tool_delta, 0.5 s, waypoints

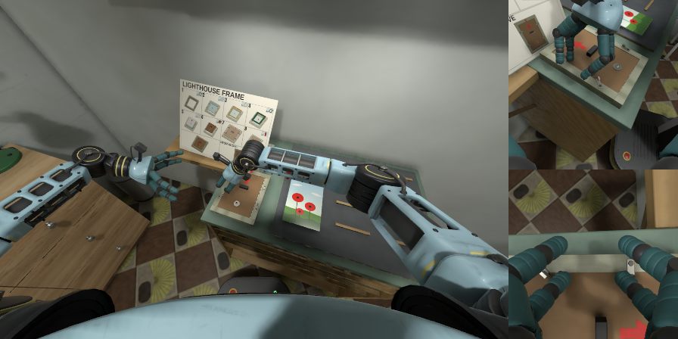R -111 557 360, -47 87 17, 34 0 94, 42, tips 19 -29 131, 19 29 131, -19 29 131, -19 -30 131. L -238 451 316, 89 44 13, 22 -16 -96, 112, tips 19 88 117, 19 -88 117, -19 -88 118, -19 87 118. Base. Camera 602, 0 80 60, 100 0 0

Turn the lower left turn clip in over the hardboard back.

R500478500500500500501t500500500i500500500m500501500r500500500 L500500500500500500500t500500500i500500500m500499499r500501499 B500500500
